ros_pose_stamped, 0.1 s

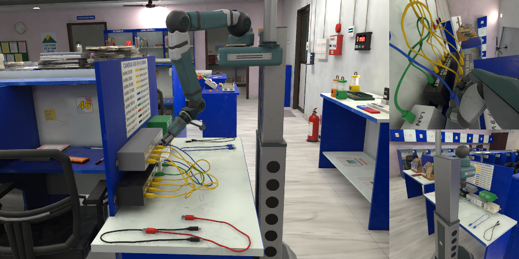R 386 280 147, 61 -4 -79, 21 97 11, 4, tips 15 33 107, 18 58 109, 6 45 63. Base. Camera 126 1574 546, 9 -97 -24, -100 -9 -3
pose: {position: {x: 0.3862, y: 0.2798, z: 0.1473}, orientation: {x: 0.118, y: 0.940, z: 0.020, w: 0.320}}
gripper: {position: 0.0038}
thumb: {thumb_x: 0.0151, thumb_y: 0.0330, thumb_z: 0.1066}
index: {index_x: 0.0181, index_y: 0.0585, index_z: 0.1086}
middle: {middle_x: 0.0065, middle_y: 0.0452, middle_z: 0.0627}
base: {forward: 0.0000, left: 0.0000, turn_left: 0.000}

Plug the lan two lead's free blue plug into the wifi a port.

pose: {position: {x: 0.3887, y: 0.2749, z: 0.1476}, orientation: {x: 0.122, y: 0.940, z: 0.019, w: 0.320}}
gripper: {position: 0.0000}
thumb: {thumb_x: 0.0160, thumb_y: 0.0430, thumb_z: 0.1011}
index: {index_x: 0.0211, index_y: 0.0445, index_z: 0.0991}
middle: {middle_x: 0.0065, middle_y: 0.0452, middle_z: 0.0621}
